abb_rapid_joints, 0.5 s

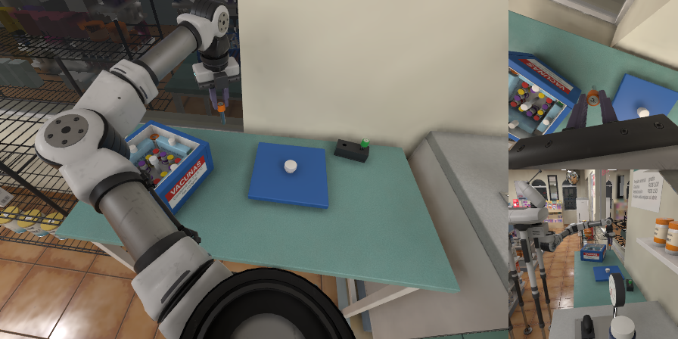R joints -60 101 80 81 84 97 126, 803 190 219, 9 4 -100, 52 -85 1, 22. Torso joints 613. Base. Head 8 50. Camera 246 11 600, 64 9 -77, 14 -99 0
MoveAbsJ [-60.0,101.0,80.5,81.4,84.4,97.3,126.0], vmax, fine, tool0;
g_MoveTo 22.1;
Set_torso [612.8];
Set_base [0.0,0.0,0.0];
Set_head [7.9,50.1];

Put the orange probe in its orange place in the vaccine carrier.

MoveAbsJ [-67.6,100.3,81.0,70.4,86.4,96.7,144.8], vmax, fine, tool0;
g_MoveTo 14.9;
Set_base [0.1,0.1,0.0];
